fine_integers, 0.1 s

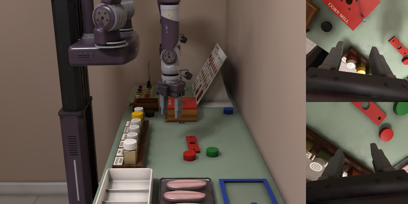R 287 -282 154, -1 0 -100, 77 -64 -1, 58. L 287 6 247, 0 1 -100, 55 -83 -1, 58. Base. Camera 281 -1681 649, -4 95 -31, 100 4 -3
28691,-28173,15375,-28432,-13231,65,5773,28695,649,24714,-30033,-9031,1,5792,0,0,0

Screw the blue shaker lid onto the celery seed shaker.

28790,-28030,15395,-28442,-13235,68,5773,28798,805,24684,-30047,-9036,3,5792,3541,4284,-5
